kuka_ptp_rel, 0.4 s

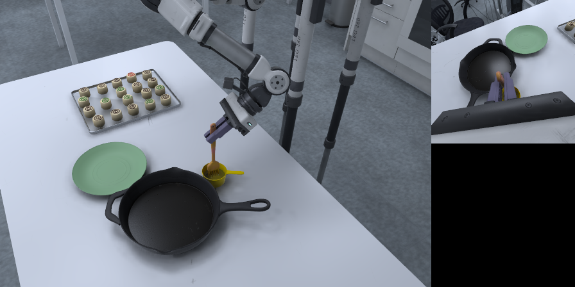R joints -12 108 -114 124 -117 104 -34, 564 331 927, 77 -15 -62, -19 -98 1, 6. Torso joints 663. Base. Camera 923 977 1590, -37 -63 -68, -87 50 0

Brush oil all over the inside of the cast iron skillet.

PTP_REL {A1 -0.58, A2 -1.03, A3 -1.41, A4 -0.66, A5 -1.08, A6 -0.47, A7 0.55}
GRIP(0.0)
